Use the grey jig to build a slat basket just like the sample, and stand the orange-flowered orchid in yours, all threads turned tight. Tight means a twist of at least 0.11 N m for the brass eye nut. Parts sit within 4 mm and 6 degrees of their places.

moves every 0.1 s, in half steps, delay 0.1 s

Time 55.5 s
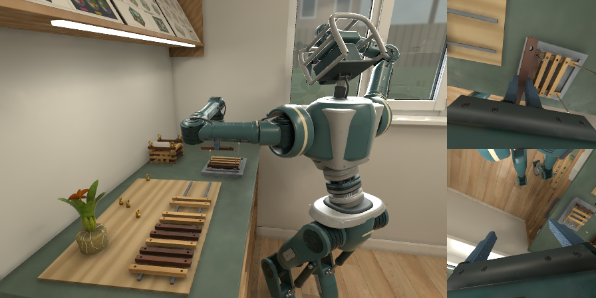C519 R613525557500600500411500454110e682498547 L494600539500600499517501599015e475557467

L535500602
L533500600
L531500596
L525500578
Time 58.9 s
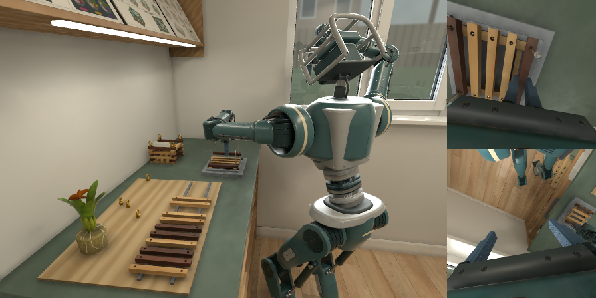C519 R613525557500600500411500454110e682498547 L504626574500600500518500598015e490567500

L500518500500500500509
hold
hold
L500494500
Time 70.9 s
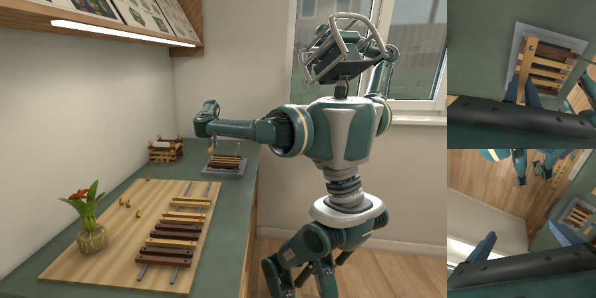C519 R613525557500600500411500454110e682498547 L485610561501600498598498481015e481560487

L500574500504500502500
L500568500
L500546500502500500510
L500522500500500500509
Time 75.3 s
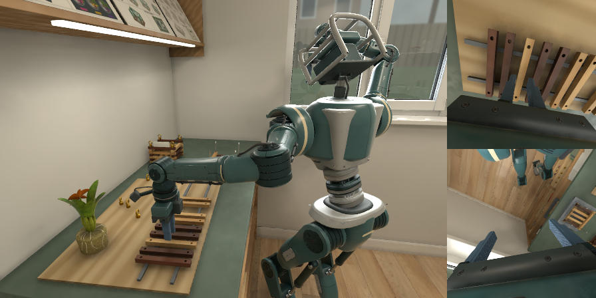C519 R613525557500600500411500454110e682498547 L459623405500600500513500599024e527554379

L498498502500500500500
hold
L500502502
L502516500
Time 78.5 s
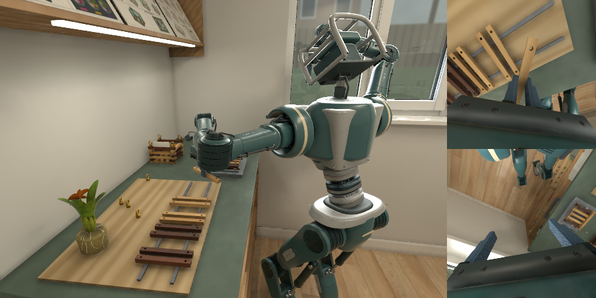C519 R613525557500600500411500454110e682498547 L484605479499600500580501560015e490554405

L539478606500532498500
L537480608500532500500
L537484610500534500500
L537488610502534500500
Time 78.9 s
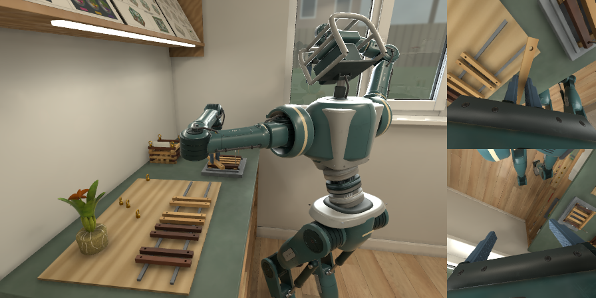C519 R613525557500600500411500454110e682498547 L492601502500600499592500539015e477556430

L539492610502534500500
L539496610502534500500
L539500610500534500500e495498622
L539502610500534500500
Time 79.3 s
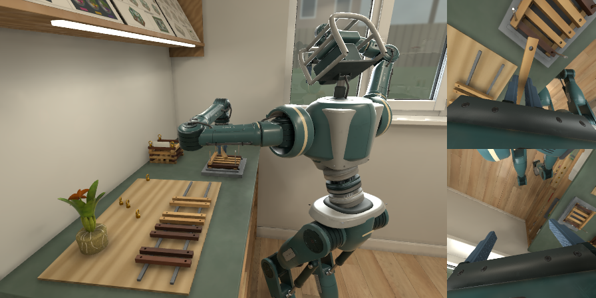C519 R613525557500600500411500454110e682498547 L500600525500600499599500515015e473557456

L539500610502534500500
L539500610502534500500
L535502606502534500500
L529502586502528500500
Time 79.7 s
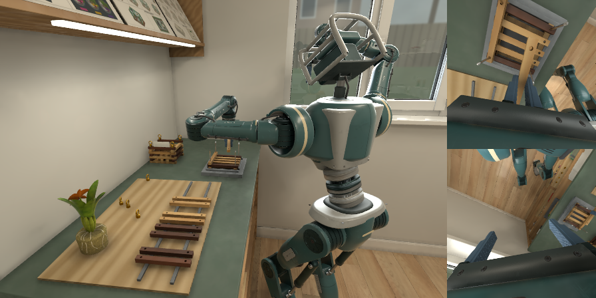C519 R613525557500600500411500454110e682498547 L508600548500600499600500490015e478557480

L520502560502518500500
L510500530500510500500
L502500510
hold
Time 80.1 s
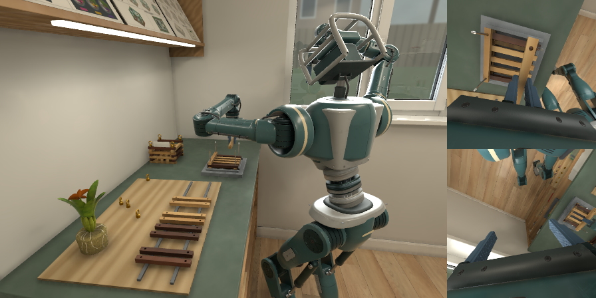C519 R613525557500600500411500454110e682498547 L511600556500600499598500481015e482557488

hold
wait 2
L500500498
hold
hold
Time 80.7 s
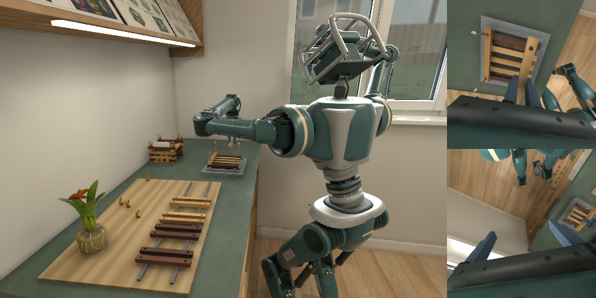C519 R613525557500600500411500454110e682498547 L511600556500600500598500481015e482557488

hold
L516504498
L532508494
L534508494498500500500
L524506496496500498500
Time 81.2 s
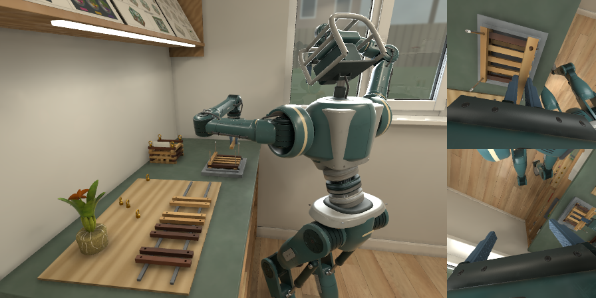C519 R613525557500600500411500454110e682498547 L515602555500600500598500481015e482558489

L512508500496500496500
L504510500496500496500
L500512500
L498514500498500498500
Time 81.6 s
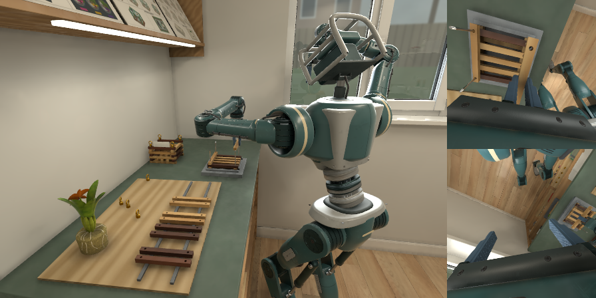C519 R613525557500600500411500454110e682498547 L517603555502600496598497481015e483559490

L498514502498500498500
L498512502
L500512502
L500512500
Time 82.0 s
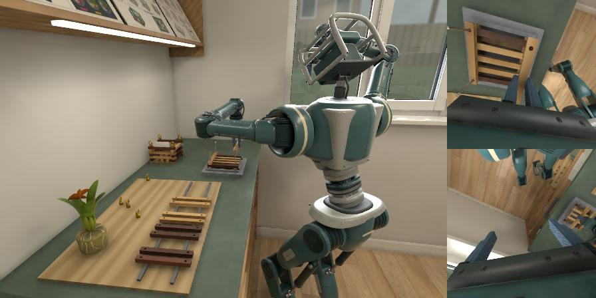C519 R613525557500600500411500454110e682498547 L517606555503600495598496481015e483560490

hold
hold
hold
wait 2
L500514500504500504500
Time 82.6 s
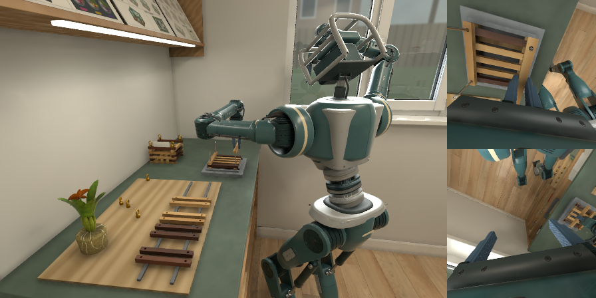C519 R613525557500600500411500454110e682498547 L517607555503600495598496481015e483560490

L500530500508500506500
L500556500506500504500
L500574500504500502500
L500568500
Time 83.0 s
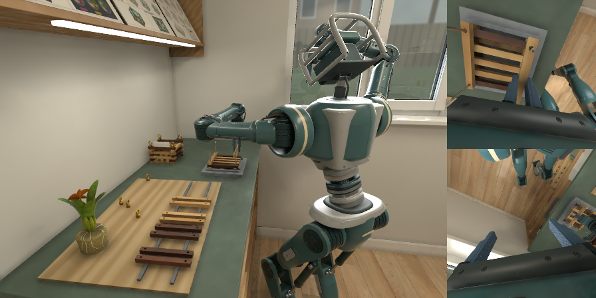C519 R613525557500600500411500454110e682498547 L517616555500600499598499481015e483565489

L500546498502500500510
L500522500500500500509
hold
hold
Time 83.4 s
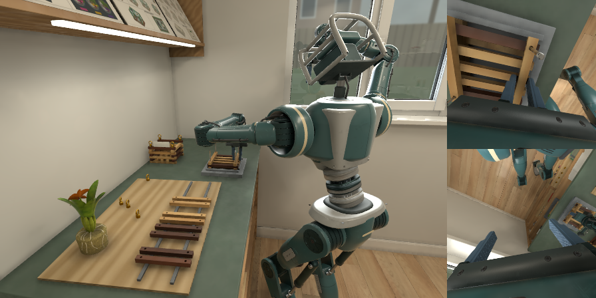C519 R613525557500600500411500454110e682498547 L517624555500600500598500481024e483568488

L500496500
L500478498
L502454500
L502422500
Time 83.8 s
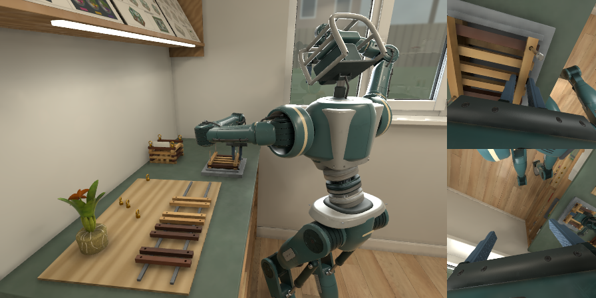C519 R613525557500600500411500454110e682498547 L517621555500600500598500481024e482566488

L498402494500498500500
L486416466500488500500
L472444436500478500500e472468442
L461474412500468500500
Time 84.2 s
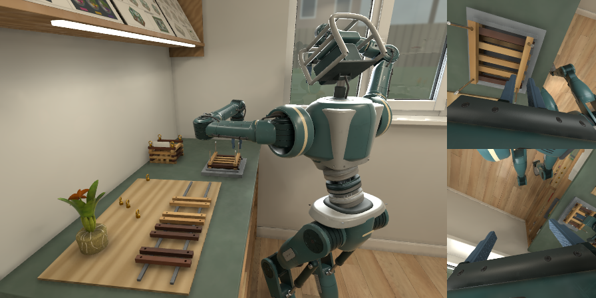C519 R614525557500600500411500454110e682498547 L516604550500600500599500487024e479558483

L455492400500464500500
L453500394500462500500
L453502392498462500500
L455504392498462500500
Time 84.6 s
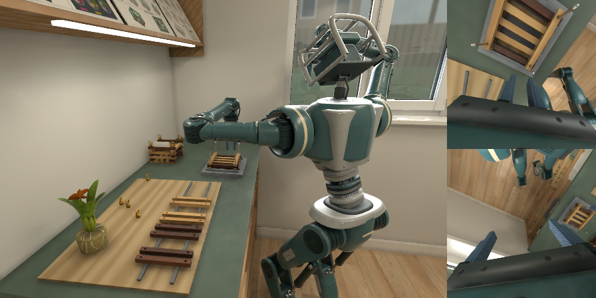C519 R613525557500600500411500454110e682498547 L506602530500600501599500512024e474558459

L455504394500462500500
L453504394500462498500
L455506392498462498500
L455506394498462500500
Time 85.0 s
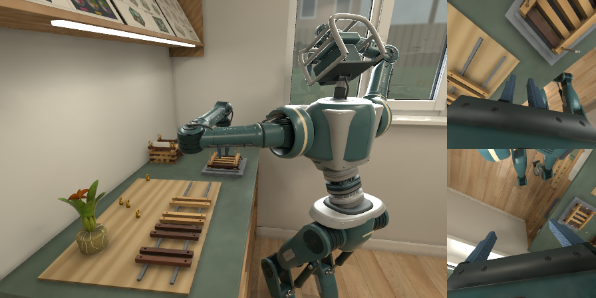C519 R613525557500600500411500454110e682498547 L497602507500600501592499539024e476557432

L455504394500462500500
L453504394500462500500
L453504394498462500500
L455504394498462500500
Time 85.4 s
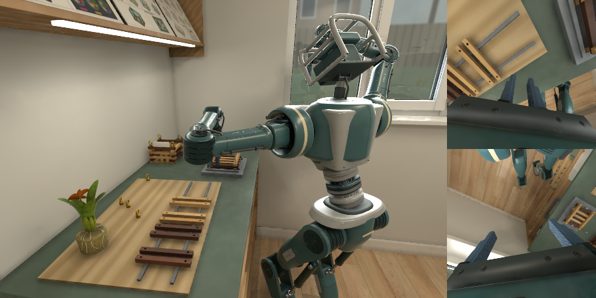C519 R613525557500600500411500454110e682498547 L487603485500600501577500563024e488554407

L455506394500464500500
L455506392500464500500e583494419
L453508394500462500500e580500433
L453516396498462500500e570498450
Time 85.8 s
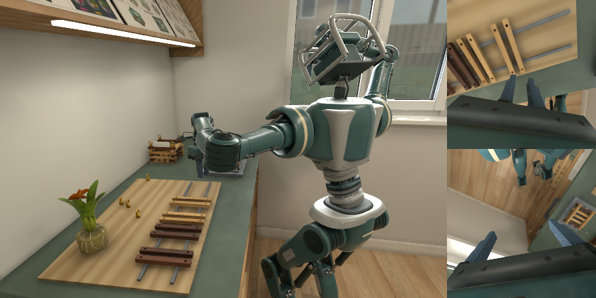C519 R613525557500600500411500454110e682498547 L478604462500600501558499582024e506553390

L455524398498464500500e564496460
L457534400500464500500e558498468
L459544402500466500500e546500478
L459556410500468500500e534504484
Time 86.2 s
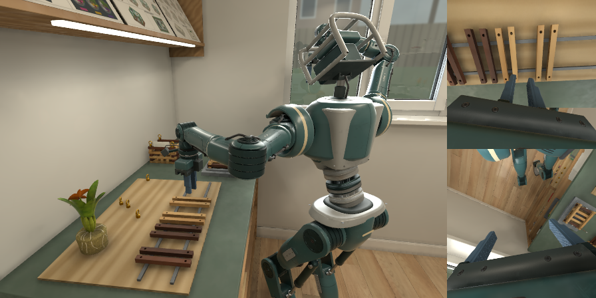C519 R613525557500600500411500454110e682498547 L469610441500600501534499594024e518552383

L463562418500470500500e520506492
L472554436498476500500e512510494
L482540456498484500500e504510498
L490522480e500502500
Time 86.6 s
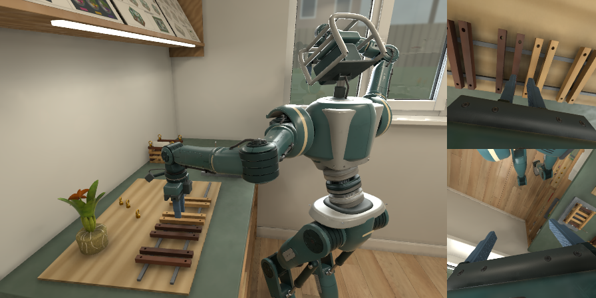C519 R613525557500600500411500454110e682497547 L462622425501600500515500599024e521554381

L498508494500498502500
hold
hold
hold
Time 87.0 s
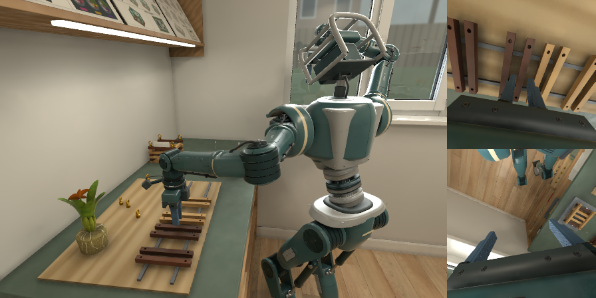C519 R613525557500600500411500454110e682497547 L461623424500600500513500599024e522554381

hold
hold
L500500502
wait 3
L500518500
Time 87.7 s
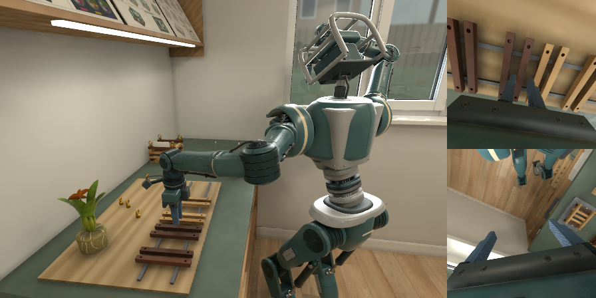C519 R613525557500600500411500454110e682497547 L461623424500600500513500599024e521554381

L500536500
L500544500
L500538500
L500524500
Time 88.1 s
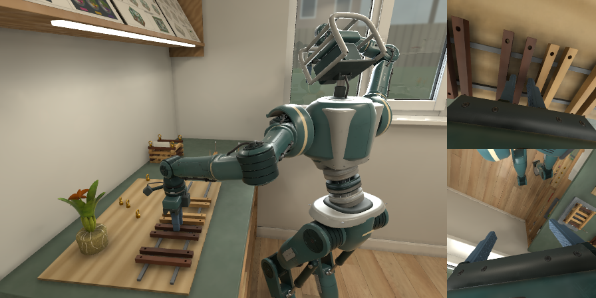C519 R613525557500600500411500454110e682497547 L461631424500600500513500599024e520555382

hold
hold
L500498500500500500476
hold
hold
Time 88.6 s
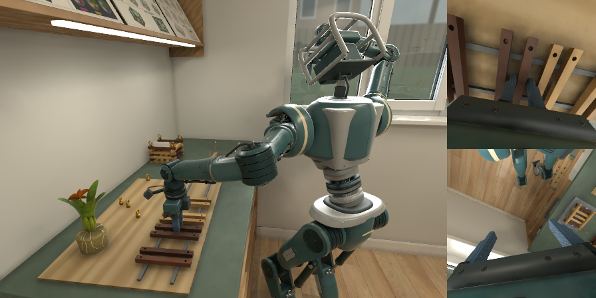C519 R613525557500600500411500454110e682497547 L461632424500600500513500599019e519555382

hold
L500498500
L500480500e506504498
L500460504
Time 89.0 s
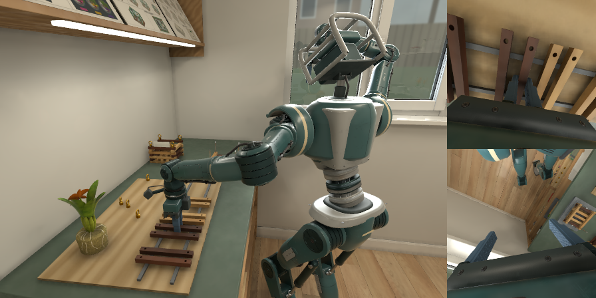C519 R613525557500600500411500454110e682498547 L461632424500600500513500599015e520555382

L508440526
L516434552
L525446580e474494512
L529464596e458504520
